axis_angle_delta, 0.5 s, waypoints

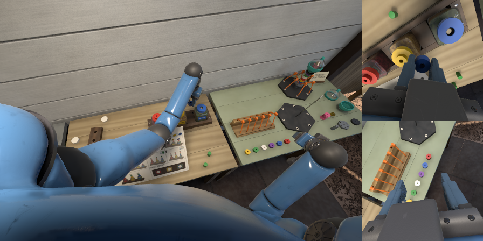R 449 -429 315, 58 -34 -74, -52 -86 -1, 68. L 609 84 216, 0 0 -100, -23 -97 0, 29. Base. Camera 99 14 887, 49 12 -86, 24 -97 0

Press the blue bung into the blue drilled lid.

right position: -0.2 0.1 0.1; rotation: -0.21 -0.96 0.17 0.1; gripper: 6.8
left position: -0.2 0.1 0.1; rotation: -0.24 -0.96 0.13 0.1; gripper: 1.8
base: 1.7 -2.2 -3.1
